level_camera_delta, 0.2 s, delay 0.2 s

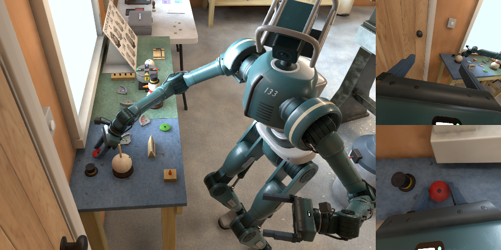R -351 1037 952, -61 76 -22, -34 0 94, 50. L 246 782 496, -98 7 17, 17 5 98, 110. Base. Camera 1057, 2 67 74, 100 -3 0

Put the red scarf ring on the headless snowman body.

R501480501500500500490 L500500500 B500500500
